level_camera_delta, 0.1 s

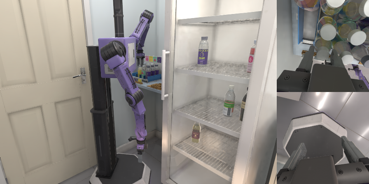R 4 872 1130, 0 100 0, -18 0 -98, 94. L 12 287 1822, -1 100 0, 65 0 -76, 44. Base. Camera 1341, -1 30 95, 100 2 0

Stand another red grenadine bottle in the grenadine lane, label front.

R500500500 L500494500501500499506 B500500500
